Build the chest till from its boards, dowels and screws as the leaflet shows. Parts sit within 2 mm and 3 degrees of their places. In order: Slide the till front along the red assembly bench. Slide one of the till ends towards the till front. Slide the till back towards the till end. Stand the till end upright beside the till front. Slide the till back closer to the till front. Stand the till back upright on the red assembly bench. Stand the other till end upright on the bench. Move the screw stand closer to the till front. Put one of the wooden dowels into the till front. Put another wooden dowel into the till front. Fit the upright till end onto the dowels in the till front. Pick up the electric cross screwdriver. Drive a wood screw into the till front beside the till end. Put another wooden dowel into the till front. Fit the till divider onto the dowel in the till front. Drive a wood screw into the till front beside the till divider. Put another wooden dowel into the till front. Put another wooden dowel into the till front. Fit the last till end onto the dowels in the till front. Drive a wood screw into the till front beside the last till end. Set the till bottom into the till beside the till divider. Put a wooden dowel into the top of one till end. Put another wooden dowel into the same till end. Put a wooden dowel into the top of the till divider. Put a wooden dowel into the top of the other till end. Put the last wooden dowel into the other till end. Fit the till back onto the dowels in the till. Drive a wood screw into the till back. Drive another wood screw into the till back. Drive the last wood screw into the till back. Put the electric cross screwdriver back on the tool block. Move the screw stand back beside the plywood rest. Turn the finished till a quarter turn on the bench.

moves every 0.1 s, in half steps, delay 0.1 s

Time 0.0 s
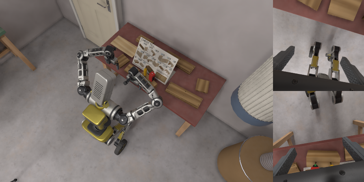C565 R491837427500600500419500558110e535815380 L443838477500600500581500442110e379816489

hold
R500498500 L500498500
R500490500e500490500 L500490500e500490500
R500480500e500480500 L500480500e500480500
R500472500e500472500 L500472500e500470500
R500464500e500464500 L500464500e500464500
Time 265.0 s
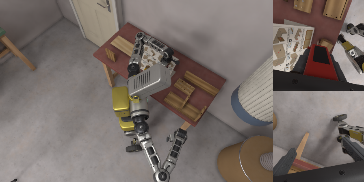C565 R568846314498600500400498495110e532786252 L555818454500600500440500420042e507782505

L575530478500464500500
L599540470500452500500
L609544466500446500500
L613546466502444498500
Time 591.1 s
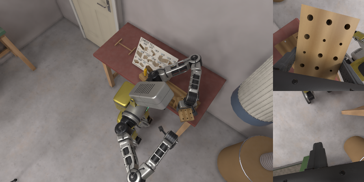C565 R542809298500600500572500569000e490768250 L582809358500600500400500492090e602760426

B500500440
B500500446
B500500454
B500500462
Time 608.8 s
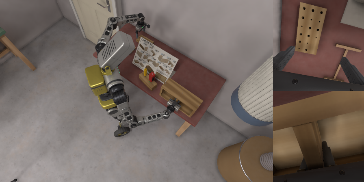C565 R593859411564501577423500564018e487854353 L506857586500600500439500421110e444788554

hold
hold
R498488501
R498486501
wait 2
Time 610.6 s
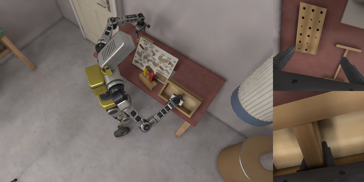C565 R594868414540576551422499563018e514832342 L506857586500600500439500421110e444788554

R505502505461498528500
R505508505461500528500
R503510503460500530500
R502508501463498529500
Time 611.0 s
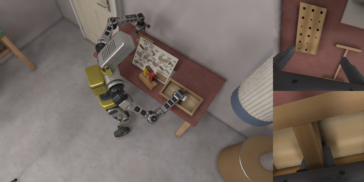C565 R595872415520594527422499563018e524828354 L506857586500600500439500421110e444788554

R502506501463498527500
R500508500472500519500
R498512499485500510500
R499514498493500504500
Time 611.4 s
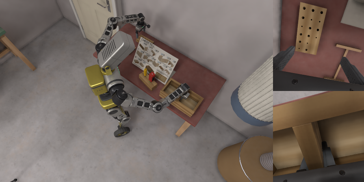C565 R595878415501600503422499562018e533821373 L506857587500600500439500421110e444787554

R499512498
R499508502
R499504502
R499498502
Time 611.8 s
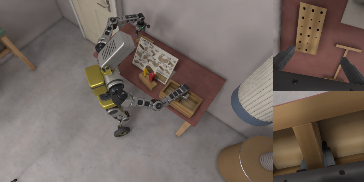C565 R595884415500600501422499562018e533821377 L506857586500600500439500421110e444788554

R500494500498500499532
R500504500
hold
hold
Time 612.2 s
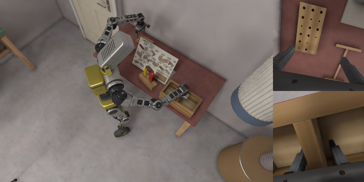C565 R595884415500600501422499562050e533821378 L506857586500600500439500421110e444787554

hold
hold
hold
hold
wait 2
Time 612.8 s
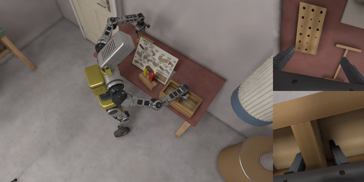C565 R595884415500600500422500562050e533821378 L506857586500600500439500421110e444788553

R501504498
hold
hold
R500498500
R500486500
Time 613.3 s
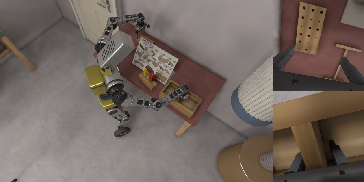C565 R595885414500600500422500562050e533821378 L506857586500600500439500421110e444788553

R500470500
R499446502
R501424502
R501404502
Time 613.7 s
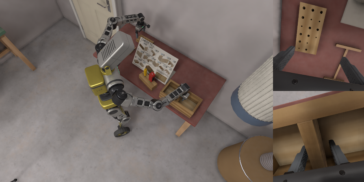C565 R595878415500600500422500562050e534820375 L506857586500600500439500421110e444788553

R498394501
R498394499
R498404499
R498426499
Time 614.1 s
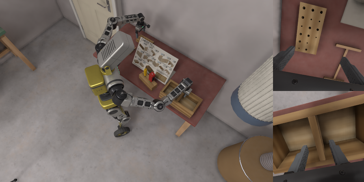C565 R595856415500600501422500562050e537812372 L506857586500600500439500421110e444788553

R499452502
R500478500
R500494500
hold
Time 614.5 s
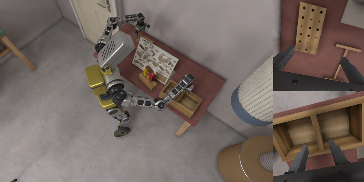C565 R594844415500600501422500562050e539807372 L506857586500600500439500421110e444788553

hold
hold
hold
hold
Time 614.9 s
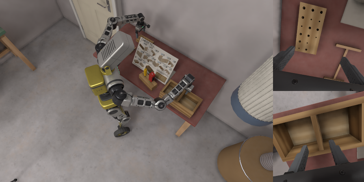C565 R594844415500600500422500562050e539807372 L506857586500600500439500421110e444788553

hold
hold
hold
hold
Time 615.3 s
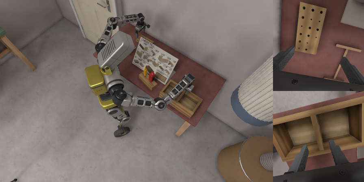C565 R594844415500600500422500562050e539807373 L506857586500600500439500421110e444788554

done
